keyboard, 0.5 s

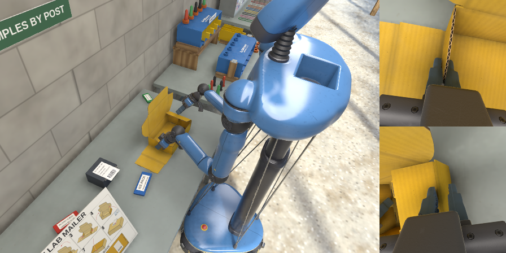R 35 1112 1261, -62 78 -11, 39 42 82, 20. L -79 1182 1013, -49 84 24, 44 0 90, 6. Base. Camera 1207, 7 70 71, 100 -9 0

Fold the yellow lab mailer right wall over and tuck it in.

R> a12 f4 s27 i8 l4 z6 L> x6
